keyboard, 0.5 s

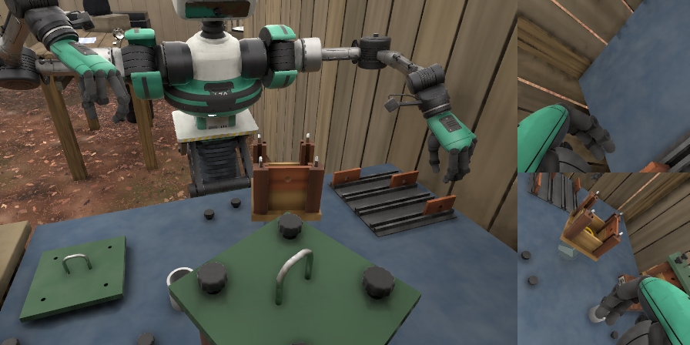R -301 219 589, -3 99 -14, 96 -1 -26, 44, tips 15 17 125, 23 76 126, 7 76 125, -10 40 66, -22 39 60. L 437 377 635, 20 98 6, -28 0 96, 25, tips 15 -27 125, 24 -66 126, 7 -66 125, -10 -41 66, -21 -39 59. Base. Camera 513, 0 51 86, 100 0 0

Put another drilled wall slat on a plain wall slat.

R> x1 L> d19 f47 w6 q1
